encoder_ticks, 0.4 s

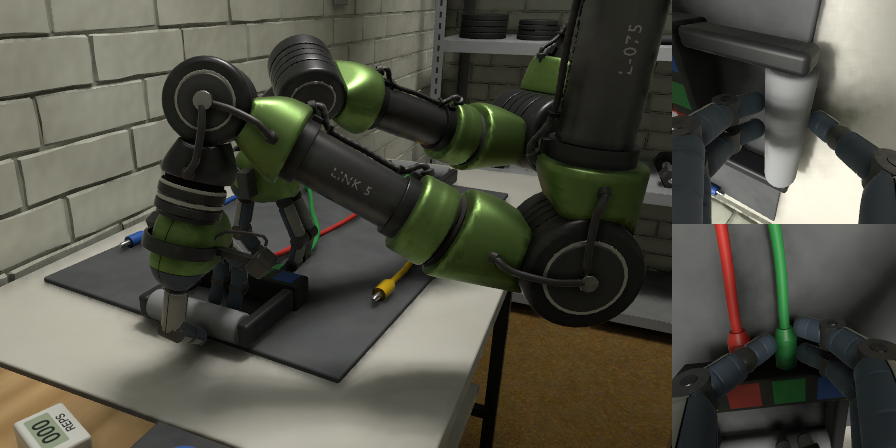R joints -56 24 87 -28 -89 -135, 426 199 38, -8 -6 -99, -99 -7 9, 13, tips 0 -14 144, 12 16 146, -12 16 146. L joints 25 -5 124 -13 -104 -113, 416 336 34, 19 -38 -90, -2 92 -39, 32, tips 0 27 144, 12 -22 146, -12 -22 146. Torso joints 588. Base. Camera 34 751 349, 45 -81 -36, -87 -49 1
1415,2317,3038,1725,1034,512,13,0,-14,144,12,16,146,-12,16,146,2328,1991,3457,1901,864,767,32,0,27,144,12,-22,146,-12,-22,146,588,0,0,2048

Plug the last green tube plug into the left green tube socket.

1451,2297,3169,1721,918,497,49,0,-34,145,12,34,147,-12,34,146,2276,2030,3537,1868,771,734,45,0,32,145,12,-30,146,-12,-30,146,588,0,0,2048
